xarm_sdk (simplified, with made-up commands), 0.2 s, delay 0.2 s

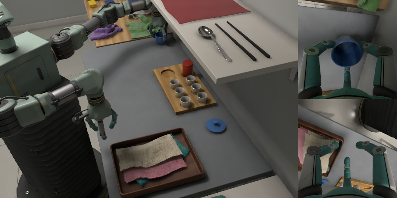R 461 60 114, 0 0 -100, -76 64 0, 50, tips 0 -33 147, 29 16 146, -29 17 146. L 103 868 51, 0 17 -99, -1 99 17, 71, tips 0 42 146, 38 -21 147, -39 -23 146. Base. Camera 1114 -369 899, -52 55 -65, 76 64 -6
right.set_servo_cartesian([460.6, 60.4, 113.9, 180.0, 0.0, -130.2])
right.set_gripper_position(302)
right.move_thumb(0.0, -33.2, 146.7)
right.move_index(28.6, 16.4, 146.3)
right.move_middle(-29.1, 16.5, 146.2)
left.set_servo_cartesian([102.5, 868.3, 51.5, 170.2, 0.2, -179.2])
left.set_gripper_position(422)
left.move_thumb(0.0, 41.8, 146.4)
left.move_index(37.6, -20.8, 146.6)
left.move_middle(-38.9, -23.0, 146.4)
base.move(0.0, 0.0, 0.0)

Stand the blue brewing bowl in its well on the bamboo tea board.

right.set_servo_cartesian([460.6, 60.1, 114.0, 179.9, -0.1, -130.2])
right.set_gripper_position(303)
right.move_thumb(0.0, -33.3, 146.2)
right.move_index(28.3, 16.4, 146.3)
right.move_middle(-29.0, 16.5, 146.2)
left.set_servo_cartesian([110.6, 860.3, 88.4, 170.2, 0.2, -179.2])
left.set_gripper_position(334)
left.move_thumb(0.0, 33.7, 144.9)
left.move_index(26.9, -15.0, 144.7)
left.move_middle(-27.5, -16.5, 144.6)
